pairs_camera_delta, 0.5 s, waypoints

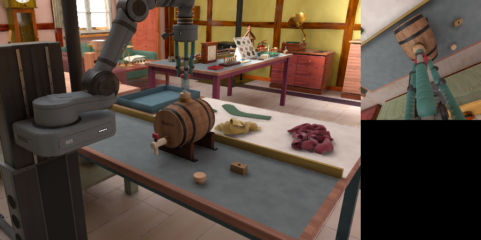R 21 -192 1310, 1 95 32, 90 13 -41, 40. Base. Camera 1382, 0 -95 -32

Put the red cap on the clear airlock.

grip=+15 | base forward=+0 left=+0 turn_left=+0.0
